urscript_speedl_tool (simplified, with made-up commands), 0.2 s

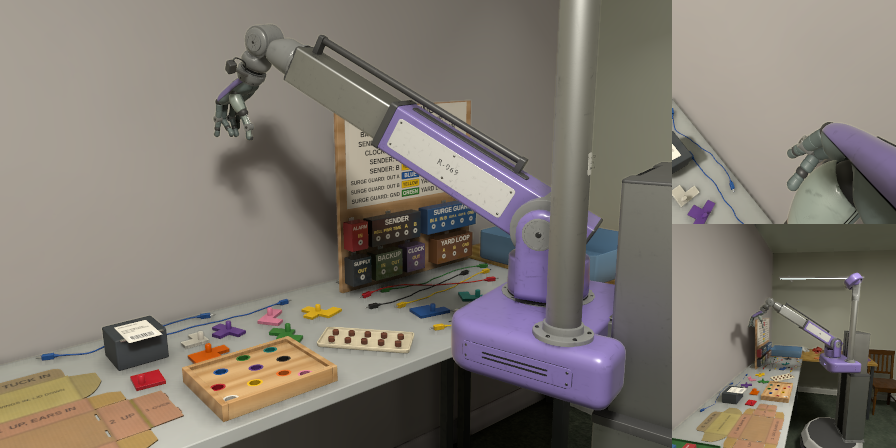R -245 110 1443, 0 100 0, -75 0 66, 79, tips 15 -10 122, 17 103 119, 4 65 117, -13 69 120, -27 80 105. Base. Camera 626, -1 22 97, 100 3 0

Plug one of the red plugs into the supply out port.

speedl(in_tool([0.000, 0.000, 0.000, 0.00, 0.00, 0.00]), a=5)
rq_move(77)
set_thumb([0.000, 0.000, 0.000])
set_index([0.000, 0.000, 0.000])
set_middle([0.007, -0.035, -0.064])
set_ring([0.011, -0.071, -0.115])
set_little([0.030, -0.124, -0.147])
set_base([0.000, 0.000, 0.00])
